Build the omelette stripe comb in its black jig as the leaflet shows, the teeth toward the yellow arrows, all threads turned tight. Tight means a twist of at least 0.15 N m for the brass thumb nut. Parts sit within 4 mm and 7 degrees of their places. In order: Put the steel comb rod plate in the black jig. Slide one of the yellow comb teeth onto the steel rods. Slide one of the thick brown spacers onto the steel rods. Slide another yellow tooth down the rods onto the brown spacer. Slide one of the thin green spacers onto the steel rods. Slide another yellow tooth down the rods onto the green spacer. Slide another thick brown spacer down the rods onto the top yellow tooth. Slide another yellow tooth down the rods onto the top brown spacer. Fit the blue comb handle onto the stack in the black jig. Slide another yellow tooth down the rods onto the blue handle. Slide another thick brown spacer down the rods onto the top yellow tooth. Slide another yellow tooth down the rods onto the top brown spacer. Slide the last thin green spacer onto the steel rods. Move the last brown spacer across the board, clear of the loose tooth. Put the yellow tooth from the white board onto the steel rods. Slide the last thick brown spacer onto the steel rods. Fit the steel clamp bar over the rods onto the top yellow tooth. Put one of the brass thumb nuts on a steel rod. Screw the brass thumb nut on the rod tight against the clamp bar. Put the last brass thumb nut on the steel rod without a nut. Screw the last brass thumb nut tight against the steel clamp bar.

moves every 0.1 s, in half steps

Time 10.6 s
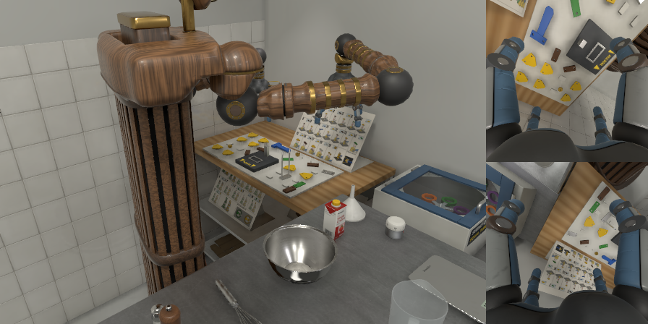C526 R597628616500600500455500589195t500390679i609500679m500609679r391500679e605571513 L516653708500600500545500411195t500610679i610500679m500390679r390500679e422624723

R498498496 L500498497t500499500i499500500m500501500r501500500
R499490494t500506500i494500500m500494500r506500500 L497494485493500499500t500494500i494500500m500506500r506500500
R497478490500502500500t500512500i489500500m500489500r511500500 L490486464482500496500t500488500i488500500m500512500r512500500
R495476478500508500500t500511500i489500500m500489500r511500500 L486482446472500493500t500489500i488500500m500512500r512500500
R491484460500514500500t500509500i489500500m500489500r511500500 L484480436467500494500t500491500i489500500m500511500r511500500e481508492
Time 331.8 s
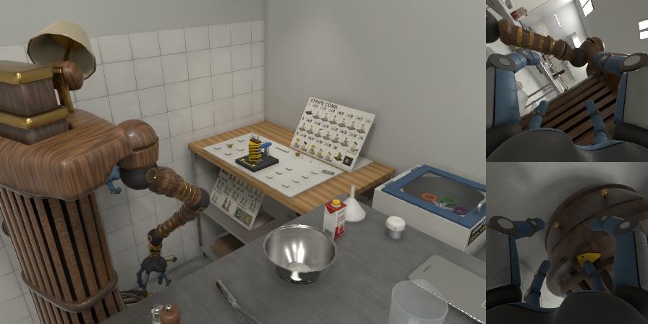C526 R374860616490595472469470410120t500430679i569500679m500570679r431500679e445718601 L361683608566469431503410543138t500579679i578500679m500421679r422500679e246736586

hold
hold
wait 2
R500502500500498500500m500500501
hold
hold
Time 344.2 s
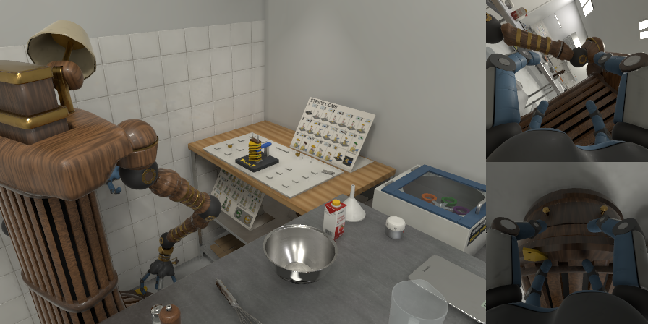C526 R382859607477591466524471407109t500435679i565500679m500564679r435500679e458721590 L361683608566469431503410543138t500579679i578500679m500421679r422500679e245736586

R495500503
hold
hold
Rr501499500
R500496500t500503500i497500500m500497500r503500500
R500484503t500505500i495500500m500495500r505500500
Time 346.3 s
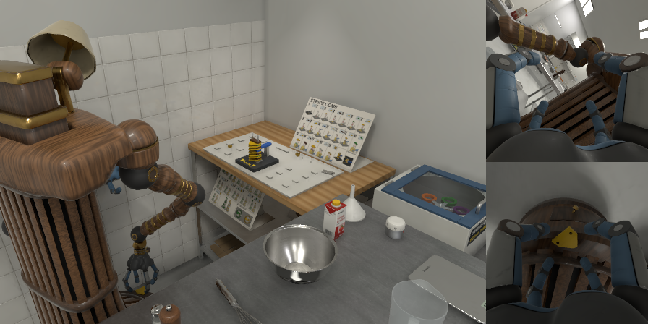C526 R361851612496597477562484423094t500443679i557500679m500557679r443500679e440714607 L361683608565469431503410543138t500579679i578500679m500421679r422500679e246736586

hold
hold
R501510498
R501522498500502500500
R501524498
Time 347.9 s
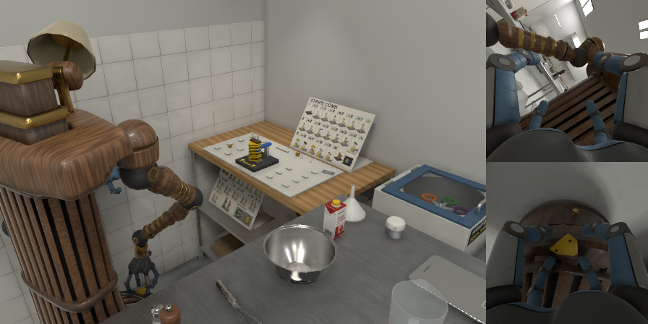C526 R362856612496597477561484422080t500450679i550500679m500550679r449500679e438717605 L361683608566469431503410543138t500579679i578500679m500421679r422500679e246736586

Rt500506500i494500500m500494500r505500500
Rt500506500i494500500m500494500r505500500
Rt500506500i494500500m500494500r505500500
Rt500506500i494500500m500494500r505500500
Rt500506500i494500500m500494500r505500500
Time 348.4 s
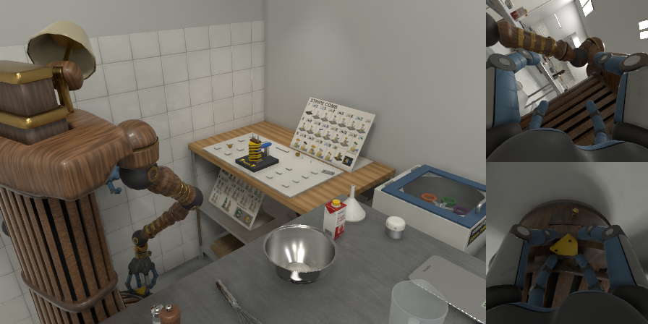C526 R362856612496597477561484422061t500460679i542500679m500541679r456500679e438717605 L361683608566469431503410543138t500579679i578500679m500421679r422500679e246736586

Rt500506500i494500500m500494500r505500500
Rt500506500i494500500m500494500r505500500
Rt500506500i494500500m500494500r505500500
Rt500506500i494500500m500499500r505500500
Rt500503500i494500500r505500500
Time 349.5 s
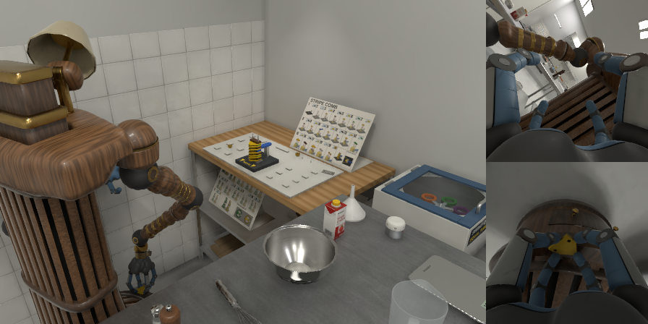C526 R362856612496597477561484422044t500469679i532501678m500533678r464500678e438717605 L361683608566469431503410543138t500579679i578500679m500421679r422500679e246736586

hold
hold
R501498498
R501496498
R498494499
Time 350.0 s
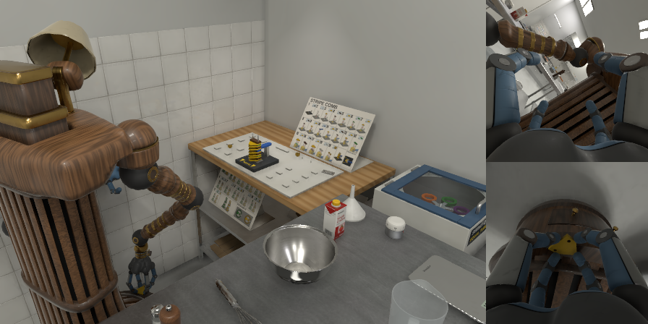C526 R362856612496597477561484422044t500469679i531501678m500533679r465500679e438717605 L361683608566469431503410543138t500579679i578500679m500421679r422500679e246736586

R498492499
R500490500t500505499i495498498r505499498
R501488498
R501488498
R501490498
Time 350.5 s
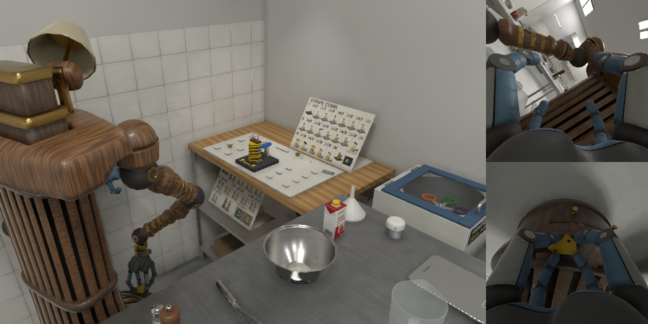C526 R362853612496597477561484422044t500469679i531500678m500533679r465500679e439716605 L361683608566469431503410543138t500579679i578500679m500421679r422500679e246736586

R498494499
hold
hold
hold
R503484502
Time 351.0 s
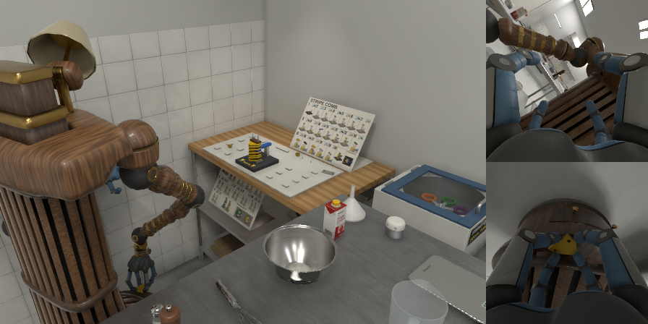C526 R362853612496597477561484422044t500469679i531500678m500533679r465500679e440715606 L361683608566469431503410543138t500579679i578500679m500421679r422500679e246736586

R507470508500502500500e516478512
R516462512500506500500
R524460511501510498500
R539458512501520498500i495497498m501496499r506499497
R551454512503528500500
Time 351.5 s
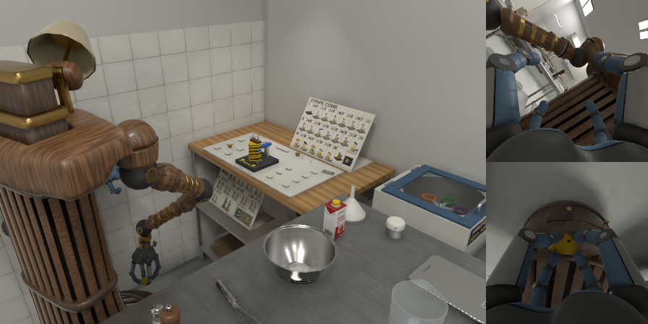C526 R369841615494598479550485415044t500469679i532500679m500533679r465500679e449709607 L361683608566469431503410543138t500579679i578500679m500421679r422500679e246736586

R561452513504530498500
R561450510502532497500
R558446510501532498500
R556444506501532498500
R554442502501532498500
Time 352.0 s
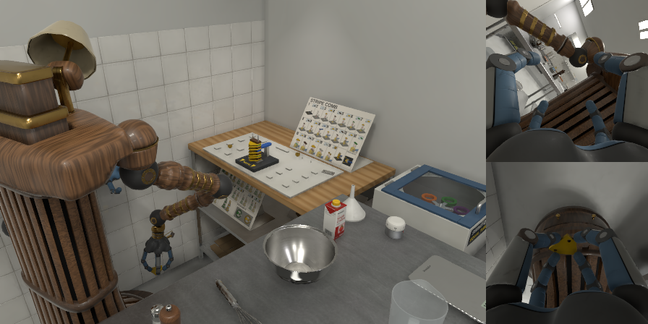C526 R384828618490598484525487404044t500469679i532500679m501533679r465500678e471700600 L361683608566469431503410543138t500579679i578500679m500421679r422500679e245736586

R552438498500530500500e568460469
R551438497500530500500
R551438497500530500500
R551438497500530500500
R549436496500530500500
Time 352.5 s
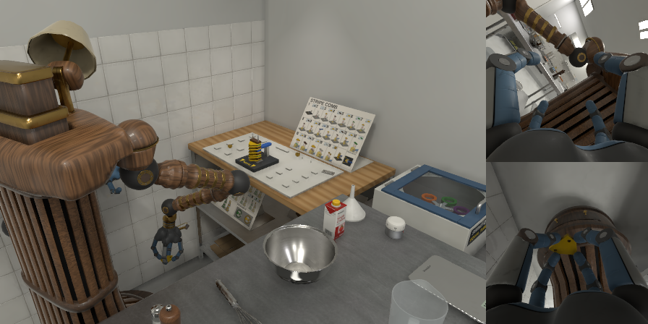C526 R399809618486598490493489401044t500469679i532500679m501533679r465500678e490690589 L361683608566469431503410543138t500579679i578500679m500421679r422500679e245736586

R549436496499530502500
R549438496499530502500i495498498m499495498r505498498
R548438497500528503500
R550438498500528503500
R551438497498530503500
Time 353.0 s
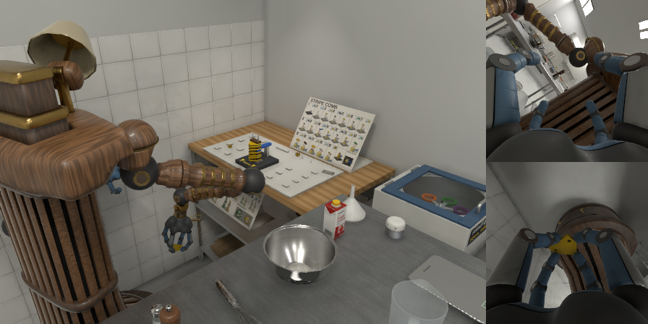C526 R413792617481598495465489407044t500469679i532500679m500533679r464499679e505680573 L361683608566469431503410543138t500579679i578500679m500421679r422500679e245736586

R549438496498530503500
R548436497498530503500
R550436498498530503500
R551438497498530503500
R549438496498528503500
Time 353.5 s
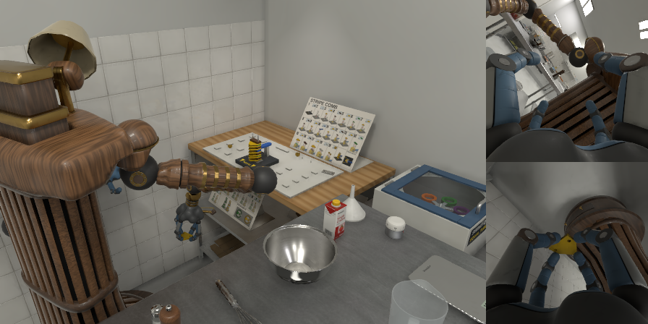C526 R427774616478597500440486421044t500469679i532500679m500533679r464499679e515669555 L362683607566470431503410543138t500579679i578500679m500421679r422500679e245736586

R548440497499528504500
R545444497498526506500
R537452498496522505500
R528464499498518503500
R517476498499512502500
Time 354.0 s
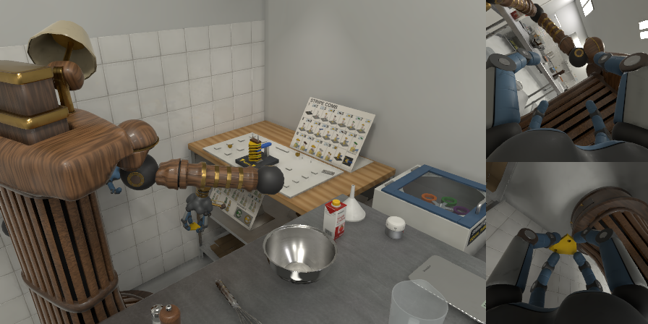C526 R437761616474597503425482436044t500469679i532500679m500533679r464499679e520661540 L362683607566470431503410543138t500579679i578500679m500421679r422500679e245736586

R508484499
R506492499500502500500
R503496500500502500500
hold
hold
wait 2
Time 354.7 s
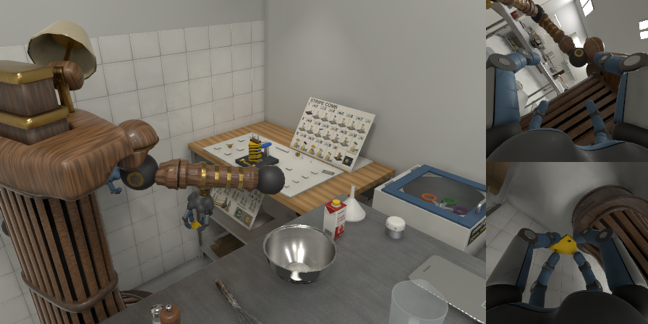C526 R438760616474596504424482438044t500469679i532500679m500533679r464499679e520659538 L362683607566470431503410543138t500579679i578500679m500421679r422500679e245736586

R500496497 L498498499
R500492497e500488503 L498494499
R500486500e500482503 L498486499e502488501
R500480500e500480503 L498480499e500480500
R498474499e499476502 L498476499e500476500
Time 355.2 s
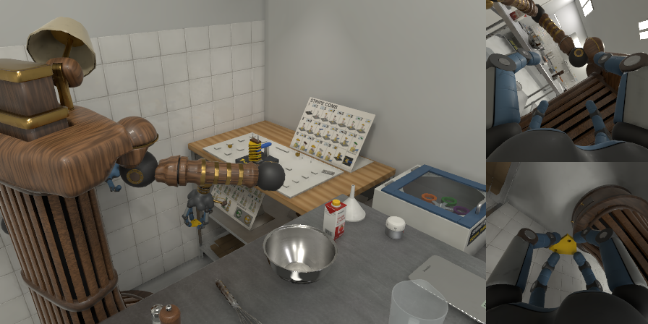C526 R439756616474597504424482438044t500469679i532500679m500533679r464499679e520656538 L362679608566470431503410543138t500579679i578500679m500421679r422500679e246733586

R498468499e499470502 L498468499e502470501
R498462499e499464502 L498462499e502464501
R498456499e500458500 L498456496e502460501
R498450499e500456500 L497452498e503460502
R498448499e500454500 L498450499e503462505
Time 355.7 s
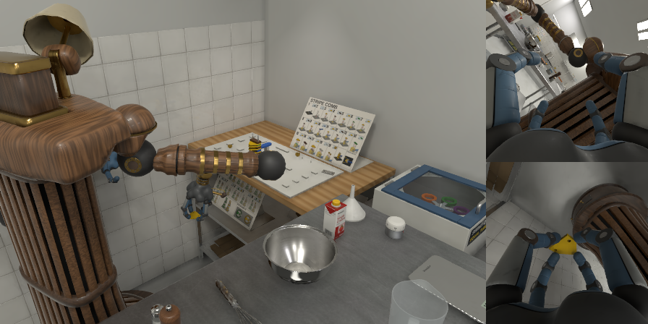C526 R438744616474596504424482438044t500469679i532500679m500533679r464499679e520645538 L361667607566470431503410543138t500579679i578500679m500421679r422500679e246723586

R498452499e502456501 L498454499e503462505
R498458499e499460502 L498458499e502462501
R500462500e499462502 L498460499e503460500
R500458500e499460502 L498458499e502460501
R498458499e500460500 L498460499e502460501
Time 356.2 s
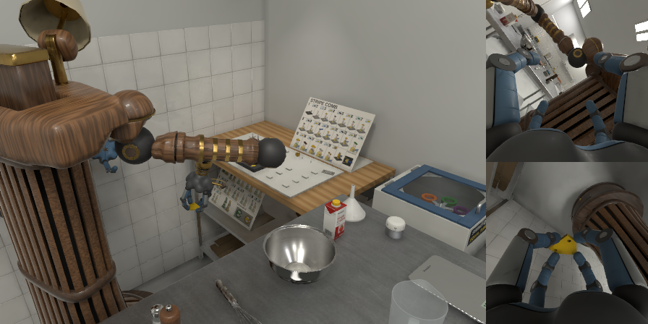C526 R439733616474596504424482438044t500469679i532500679m500533679r464499679e520633538 L361656607566470431503410543138t500579679i578500679m500421679r422500679e246712586

R498458499e500460500 L498460499e502460501
R498458499e500460500 L498458499e502460501
R498460499m499494497r505500498e499460502 L498460499e502460501
R498458499e499460502 L500460497e502460501
R498458499e500460500 L500460497e502460501
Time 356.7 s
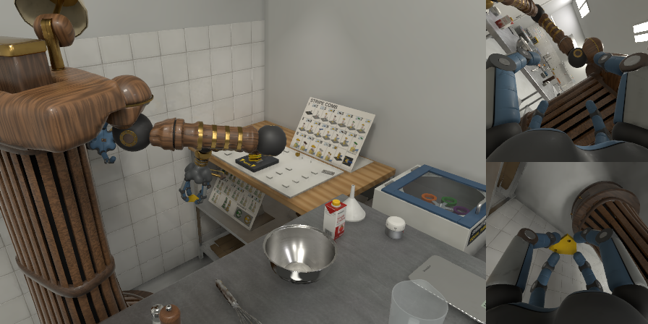C526 R438723616474597504424482438044t500469679i532500679m500533679r464499679e520622538 L362646607566470431503410543138t500579679i578500679m500421679r422500679e246701586

R498456499e500458500 L498456499e502460501
R498458499e499458502 L498458499e502460501
R498456499e500458500 L497456498e502460501
R498458499e500460500 L497458498e502460501
R498458499e500460500 L498460499e502460501
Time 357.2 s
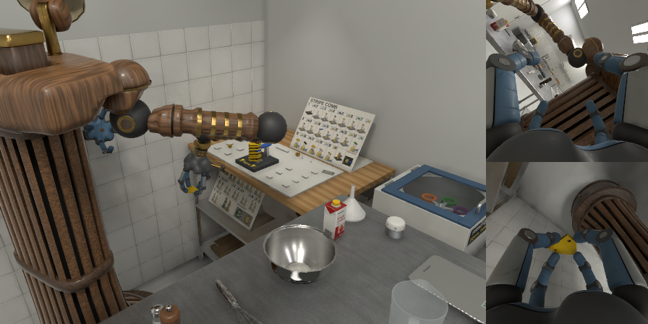C526 R438710616474596504424482438044t500469679i532500679m500533679r464499679e520610538 L362633607566470431503410543138t500579679i578500679m500421679r422500679e246689586

R498460499e499460502 L498462499e502460501
R498458499e500458500 L498458499e503460502
R498458499e500458500 L498458499e502460501
R498456499e500458500 L498456499e500460503
R498458499e500460500 L497458498e502460501
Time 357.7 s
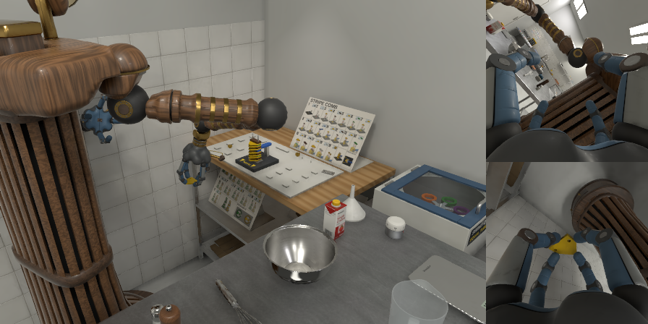C526 R438698616474596504424482438044t500469679i532500679m500533679r464499679e520599538 L362621608566470431503410543138t500579679i578500679m500421679r422500679e246678586

R498456499e500460500 L498458496e502460501
R498458499e500460500 L500460497e502460501
R500458497e500458500 L498458499e503460502
R498458499e499458502 L498458499e502460501
R498458499e499460502 L498458499e502460501
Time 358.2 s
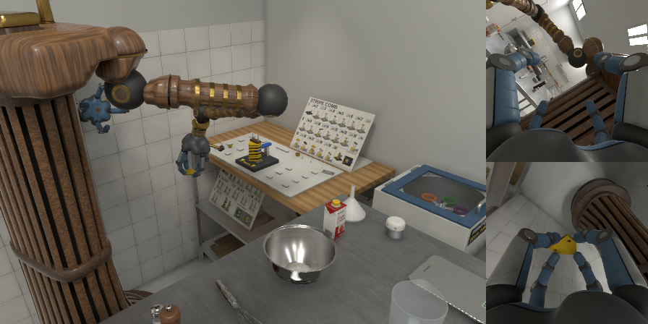C526 R438687616474596504424482438044t500469679i532500679m500533679r464499679e520587538 L362610607566470431503410543138t500579679i578500679m500421679r422500679e246666586

R498456499e500458500 L498456499e503460502
R498456499e500458500 L497458498e502460501
R498458499e499458502 L497458498e502460501
R498458499e499460502 L498458499e502460501
R498456499e500458500 L498458499e503460502
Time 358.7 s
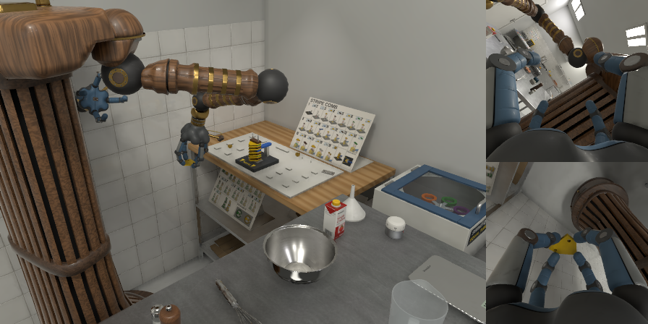C526 R438675616474596504424482438044t500469679i532500679m500533679r464499679e520576538 L362598608566470431503410543138t500579679i578500679m500421679r422500679e246654586

R498458499e500458500 L498458499e502460501
R498456499e500458500 L497456498e502460501
R498458499e500460500 L498460496e502460501
R500462497t500506497r505501498e499462502 L500464497e502460501
R498468499e499464502 L498468499e500458500
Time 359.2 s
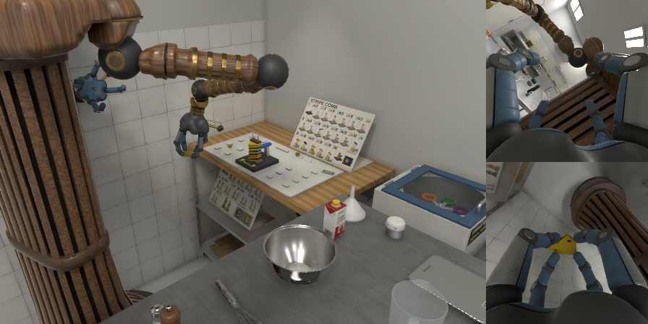C526 R439665616474597504424482438044t500469679i532500679m500533679r464499679e520564538 L362588607566470431503410543138t500579679i578500679m500421679r422500679e246643586

R498472499e499470502 L497472498e498464499
R497478498e499478502 L497480498e500476500
R497486498e500486500 L498486499e503490502
R498492499 Le505498504
hold
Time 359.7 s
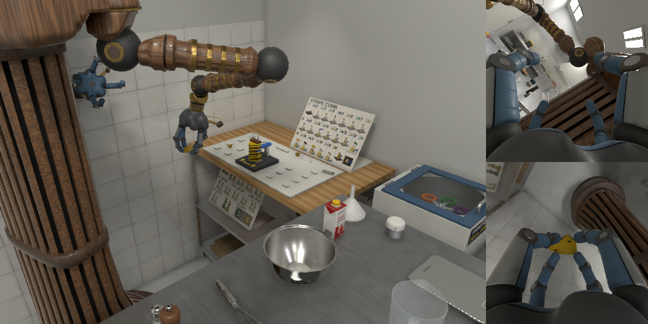C526 R438661616474596504424482438044t500470679i532500679m500534679r464500679e520559539 L362584608566470431503410543138t500579679i578500679m500421679r422500679e245637586

hold
hold
hold
B504498500
B511496500
B519494500
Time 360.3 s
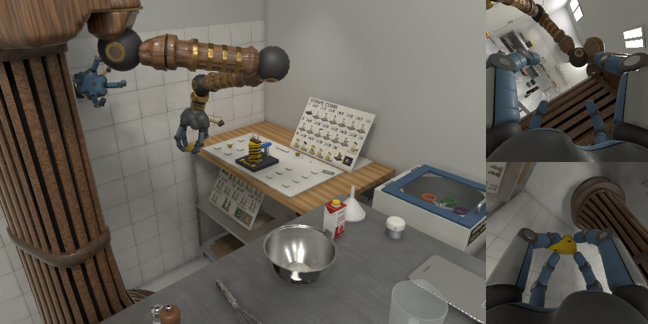C526 R440660618474597504424482438044t500470679i532500679m500534679r464500679e522559540 L363583609566470431503410543138t500579679i578500679m500421679r422500679e247637587

B525491500
B532489500
L503498500 B537487500
B541486500
L498498496 B545484500
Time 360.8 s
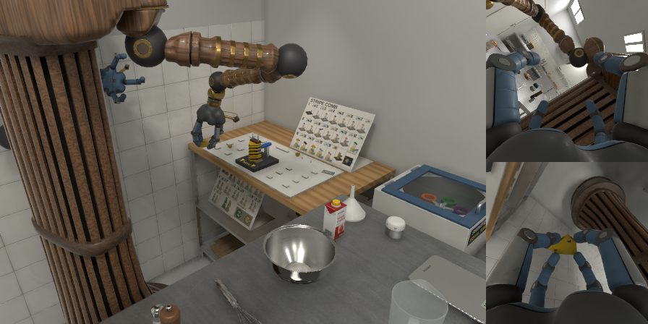C526 R457661632474597504424482438044t500470679i532500679m500534679r464500679e537559552 L380583623566470431503410543138t500579679i578500679m500421679r422500679e262637600

B549483500
B551482500
B553482500
B554481500
B553481500
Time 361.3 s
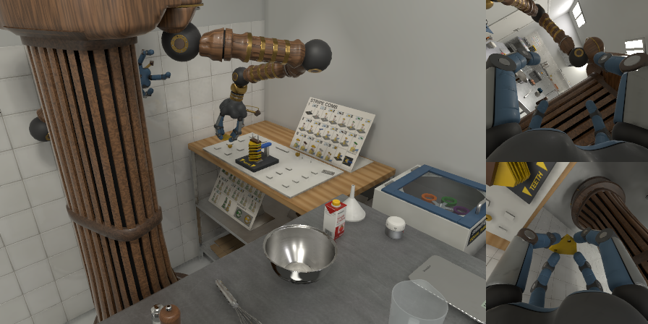C526 R481661651474596503424482438044t500470679i532500679m500534679r464500679e560559572 L404583643566470431503410543138t500579679i578500679m500421679r422500679e286637619

B551482500
B549483500
B546484500
B543485500
R497498498 B538486500
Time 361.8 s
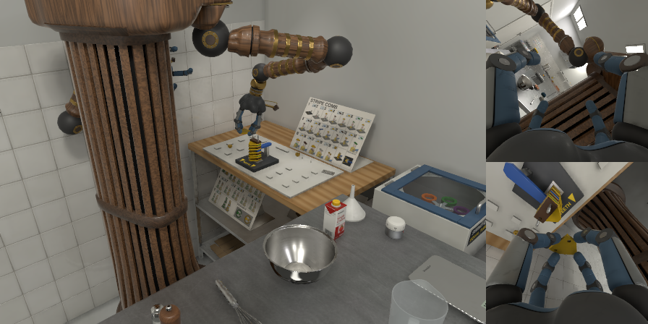C526 R502661668474596504424482438044t500470679i532500679m500534679r464500679e582559589 L425583660566470431503410543138t500579679i578500679m500421679r422500679e307637636

B532488500
B526491500
B520493500
B514495500
hold
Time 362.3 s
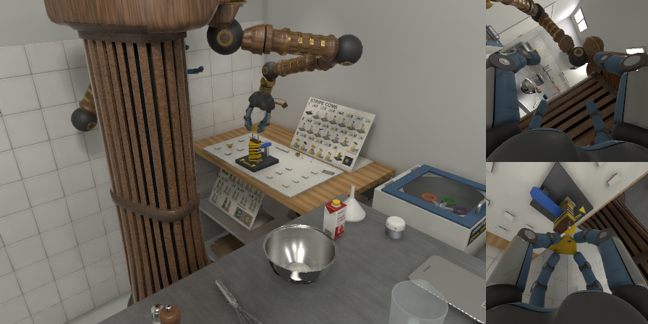C526 R512661676474596503424482438044t500470679i532500679m500534679r464500679e593559598 L435583667565470431503410543138t500579679i578500679m500421679r422500679e318636645

hold
hold
hold
hold
hold
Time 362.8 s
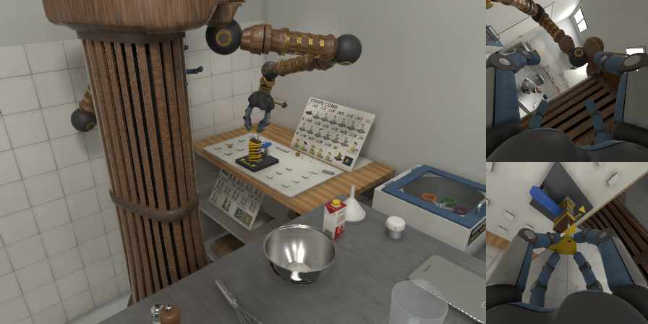C526 R511660676474597504424482438044t500470679i532500679m500534679r464500679e593559598 L434583667566470431503410543138t500579679i578500679m500421679r422500679e318637645

hold
hold
hold
R497508498
R497516498
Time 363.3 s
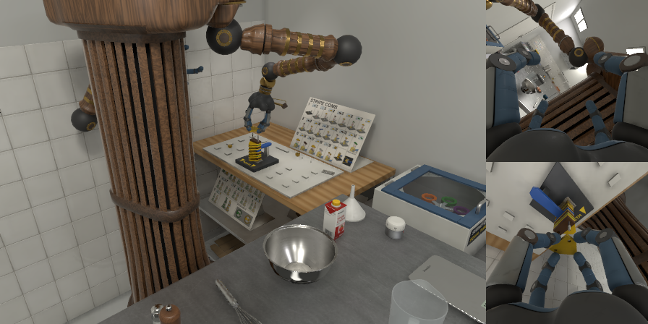C526 R511662676474596503424482438044t500470679i532500679m500534679r464500679e593560598 L434583667566470431503410543138t500579679i578500679m500421679r422500679e318637645

R497516498500502497500
R500512497
R498508499
hold
R498500499
hold
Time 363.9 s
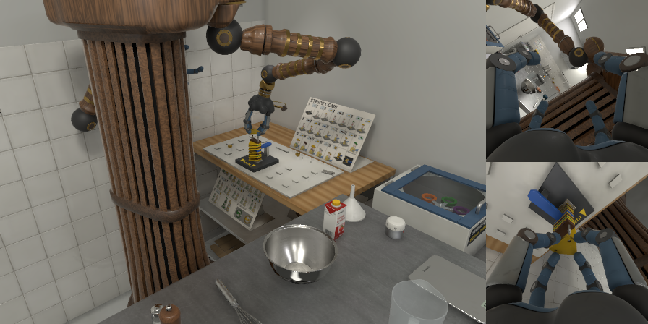C526 R511665676475597504423483438044t500470679i532500679m500534679r464500679e593562599 L435583667566470431503410543138t500579679i578500679m500421679r422500679e318637645

hold
hold
hold
R497498498
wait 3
R498502499498500499500
R498506499497500498500
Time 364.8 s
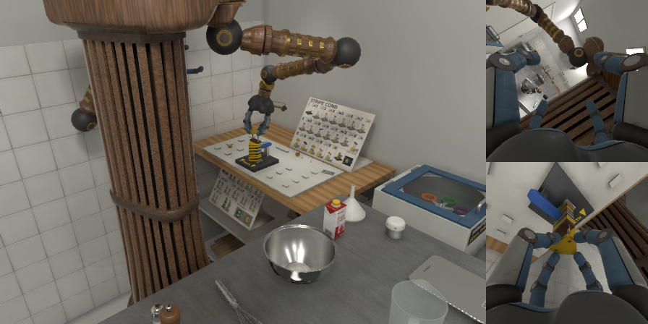C526 R511665676475597503423483438044t500470679i532500679m500534679r464500679e593562600 L435583667566470431503410543138t500579679i578500679m500421679r422500679e318637645

R498508499
R498508499
R500508497
R500506497501500498500
R498506499
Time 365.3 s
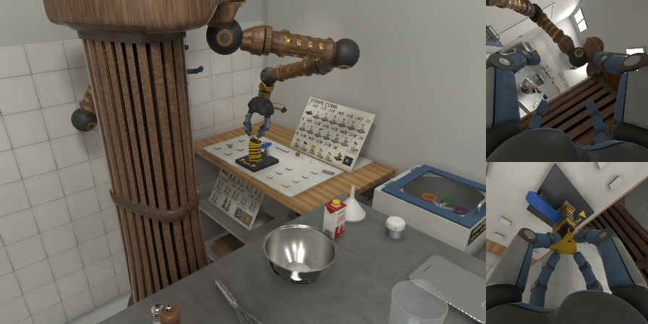C526 R511667676477597502423483439044t500470679i532500679m500534679r464500679e592563601 L435583667566470431503410543138t500579679i578500679m500421679r422500679e318637645

R497508498
R498508499t500504498i496499499m499492497r506501498 L498500499
R498508499
R498506499
hold
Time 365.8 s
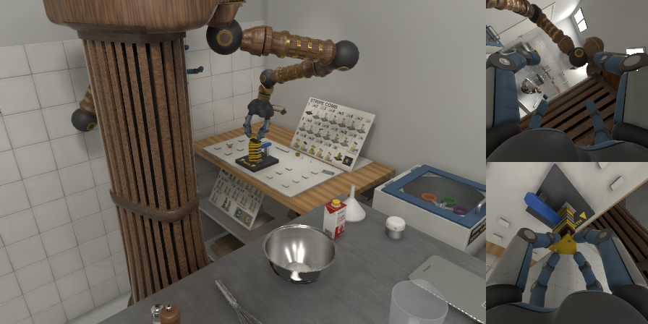C526 R511670676477597502423483439044t500469679i532500679m500533679r465500679e592565601 L435583667566470431503410543138t500579679i578500679m500421679r422500679e319637645

hold
R500512497
R500522497
R498522499
R498516499t500503499i496499499m499495498r504501499
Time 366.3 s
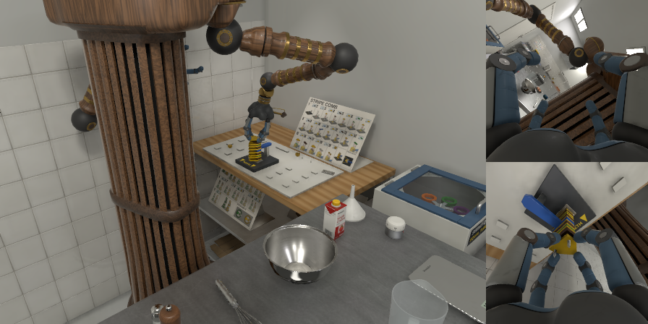C526 R511674676477597502423483439044t500469679i532500679m500533679r465500679e591567601 L435583667566470431503410543138t500579679i578500679m500421679r422500679e318637645

R500508497t500501500i499500500m500498500r501500500
R500504497t500499500i501500500m500501500r499500500
Rt500499500i502500500m500502500r498500500
Rt500498500i502500500m500503500r497500500
Rt500497500i503500500m500503500r497500500
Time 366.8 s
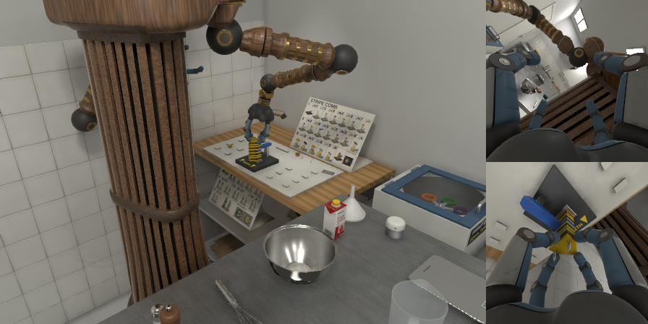C526 R511675676477597503423483439048t500468679i533500679m500535679r463500679e591568601 L435583667566470431503410543138t500579679i578500679m500421679r422500679e318637645

Rt500493500i506500500m500506500r493500500
Rt500489500i511500500m500510500r490500500
Rm500508500r493500500
Rr497500500
Rr501500500
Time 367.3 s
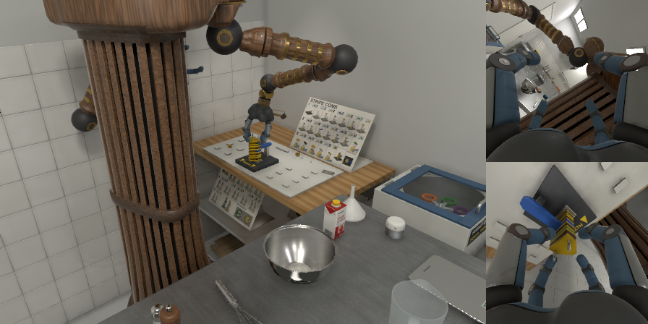C526 R511675676477597503423483439069t500456679i544500679m500544679r454500679e591568601 L435583667566470431503410543138t500579679i578500679m500421679r422500679e319637645

R498490499i499500500m500499500r502500500
R498472499i499500500m500499500
R500456497t500506500i494500500m500495500r504500500
R502450497i494500500m500495500r504500500
R513458493498502499500t500506500i494500500m500495500r504500500
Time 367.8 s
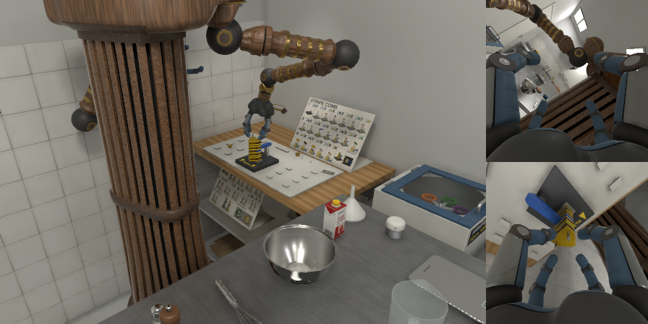C526 R512667675477597503423483439061t500460679i541500679m500541679r458500679e592563600 L435583667566470431503410543138t500579679i578500679m500421679r422500679e318637645

R536476487497506498500t500505500i495500500m500495500r504500500
R559496480495510496500m500496500r504500500e507474465
R581510475497514495500r504500500e508476448
R590518469497516495500t500503499i496500498m500497499r503500499e506480441
R593526466496514492500t500500499i499500500m500499500r502500500
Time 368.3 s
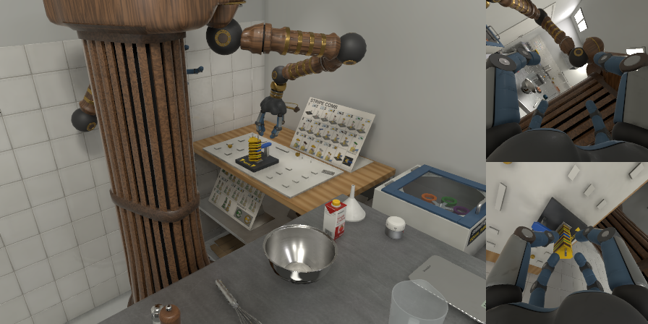C526 R530667670481598502416484448051t500465679i535500679m500536679r463500679e594556588 L435583667566470431503410543138t500579679i578500679m500421679r422500679e318637645

R592532468496514492500t500499500
R590534469496514492500
R589534471496516492500
R590534469497516490500
R589532468499514492500e496498469
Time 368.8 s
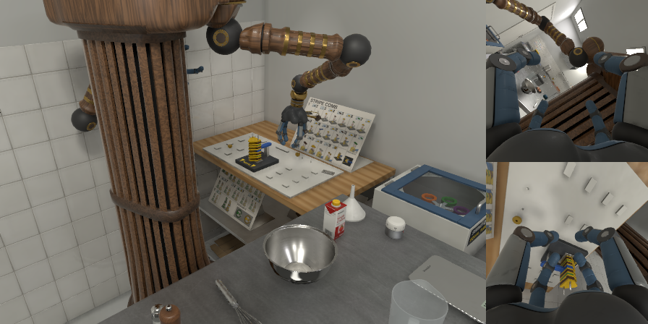C526 R556676662488599501409489461051t500465679i535500679m500535679r464500679e594556575 L435583667566470431503410543138t500579679i578500679m500421679r422500679e319637645

R590532469499514492500
R590532469497516490500
R588532470497516490500
R589532471499514492500
R590532469499514492500e497508485
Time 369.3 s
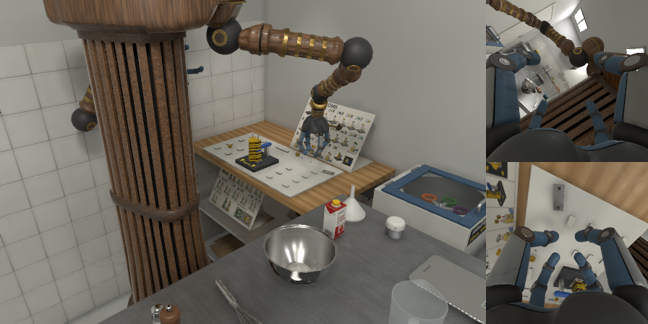C526 R582686653494600500404495474051t500465679i535500679m500535679r464500679e592558567 L435583667566470431503410543138t500579679i578500679m500421679r422500679e318636645

R583536471499514492500e498510493
R570542476499512492500
R548544484501508493500
R522538492501504496500
R505526497500502497500
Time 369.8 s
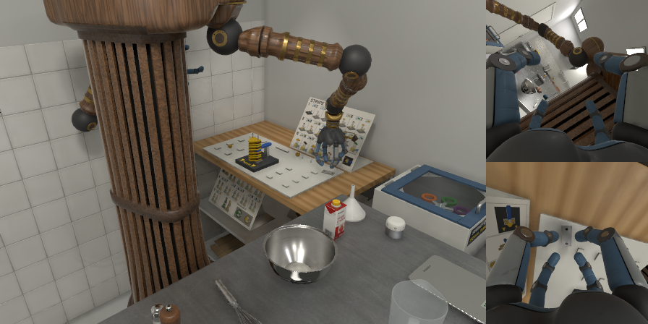C526 R599697648499600500401499483051t500465679i535500679m500535679r464500679e591564566 L435583667566470431503410543138t500579679i578500679m500421679r422500679e319637645

R498514499
R498504499
hold
R496498499
hold
